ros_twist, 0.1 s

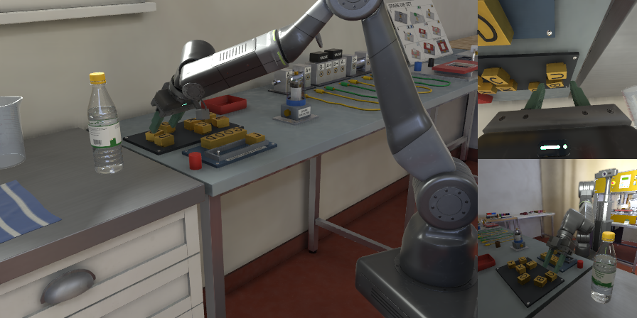R 541 461 922, 57 28 -77, -44 90 0, 50. Base. Camera -614 684 1274, 88 -32 -36, -35 -94 -3

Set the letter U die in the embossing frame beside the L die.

twist: {linear: {x: -0.004, y: -0.002, z: -0.063}, angular: {x: 0.00, y: 0.00, z: 0.00}}
gripper: {position: 0.050}
cmd_vel: {linear: {x: 0.000, y: 0.000}, angular: {z: 0.00}}
